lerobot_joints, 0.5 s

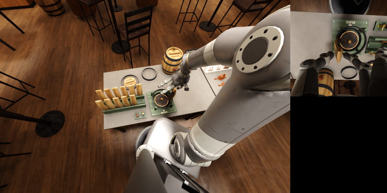R joints -25 15 -3 127 -9 44 -119, 439 155 256, 0 1 -100, -61 79 1, 29, tips 0 -27 176, 30 118 163, 0 25 178, -30 121 160. Torso joints 830. Base. Camera -6 185 917, 37 20 -91, 47 -88 0
{"j1.pos": -24.9, "j2.pos": 14.9, "j3.pos": -3.2, "j4.pos": 127.5, "j5.pos": -9.3, "j6.pos": 43.7, "j7.pos": -119.1, "grip.pos": 19, "thumb_x.pos": 0.0, "thumb_y.pos": -26.9, "thumb_z.pos": 175.7, "index_x.pos": 30.3, "index_y.pos": 118.4, "index_z.pos": 162.5, "middle_x.pos": 0.0, "middle_y.pos": 25.0, "middle_z.pos": 178.2, "ring_x.pos": -30.3, "ring_y.pos": 120.9, "ring_z.pos": 160.3, "t1.pos": 830.3, "forward.pos": 0.0, "left.pos": 0.0, "turn_left.pos": 0.0}

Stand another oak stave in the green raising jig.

{"j1.pos": -31.2, "j2.pos": 10.5, "j3.pos": -2.0, "j4.pos": 125.1, "j5.pos": -12.4, "j6.pos": 51.3, "j7.pos": -103.0, "grip.pos": 19, "thumb_x.pos": 0.0, "thumb_y.pos": -27.3, "thumb_z.pos": 175.6, "index_x.pos": 30.3, "index_y.pos": 124.4, "index_z.pos": 157.1, "middle_x.pos": 0.0, "middle_y.pos": 25.1, "middle_z.pos": 178.1, "ring_x.pos": -30.3, "ring_y.pos": 123.8, "ring_z.pos": 157.6, "t1.pos": 830.2, "forward.pos": -0.2, "left.pos": 0.0, "turn_left.pos": 0.0}
